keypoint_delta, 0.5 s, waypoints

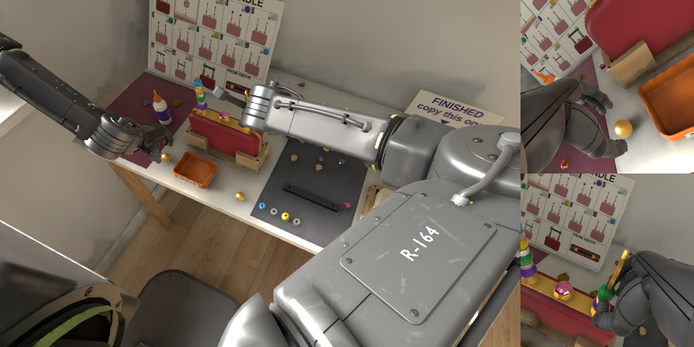R -13 473 425, -38 91 18, 42 0 91, 8, tips 14 24 90, 15 53 91, 6 36 61, -8 34 55, -18 33 49. L -236 603 411, 0 100 -1, -26 -1 -97, 45, tips 13 -11 104, 20 -68 105, 6 -68 105, -8 -34 55, -18 -33 50. Base. Camera 644, 4 87 50, 100 -4 0

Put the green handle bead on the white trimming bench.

R499427500505500508498499493t501508497i502492497m500500495r500500496l500500497 L500500500499500496501500505t500500500i500500500m500500499r500500500l500500500 B500500500
